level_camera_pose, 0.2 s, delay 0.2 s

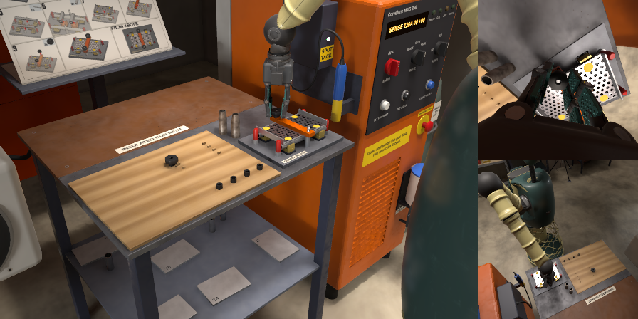R 107 562 1224, 0 100 1, 99 0 -17, 30. Camera 646, 0 52 86, 100 1 0
R527641556500600501599500483030

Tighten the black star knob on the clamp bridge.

R527640556500600500589500455021
